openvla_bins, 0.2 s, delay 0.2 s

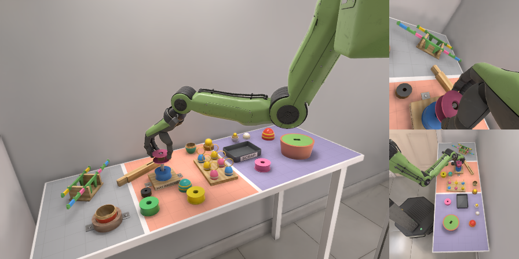R -116 84 838, 8 89 44, -93 -9 35, 45, tips 15 15 125, 21 76 125, 4 75 125, -12 71 122. Base. Camera 498, -6 -92 -38

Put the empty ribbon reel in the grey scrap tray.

146 109 130 128 141 133 116 128 127 128 128 129 128 128 128 128 128 128 128 128 128 128
